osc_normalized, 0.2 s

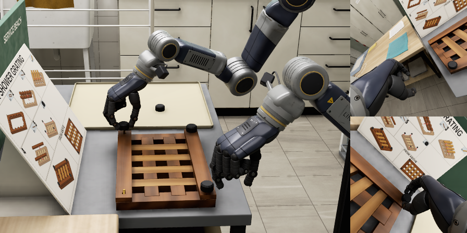R 572 -160 943, 0 0 -100, 100 3 0, 22, tips 16 27 124, 24 64 125, 6 64 125, -10 43 56, -22 42 51. L 420 311 1022, 0 0 -100, -100 0 0, 25, tips 14 -19 125, 15 -75 126, 7 -44 74, -10 -40 66, -21 -39 60. Base. Camera 733 1140 1545, -21 -89 -41, -98 22 2

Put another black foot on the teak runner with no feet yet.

[-0.007, 0.005, -0.017, 0.000, 0.000, 0.000, 0.84, 0.000, 0.000, 0.000, 0.000, 0.000, 0.000, 0.000, 0.000, 0.000, 0.000, 0.000, 0.000, 0.000, 0.000, 0.000, 0.000, 0.000, 0.000, 0.000, 0.000, 0.000, 0.49, 0.000, 0.000, 0.000, 0.000, 0.000, 0.000, 0.000, 0.000, 0.000, 0.000, 0.000, 0.000, 0.000, 0.000, 0.000, 0.000, 0.000, 0.000]
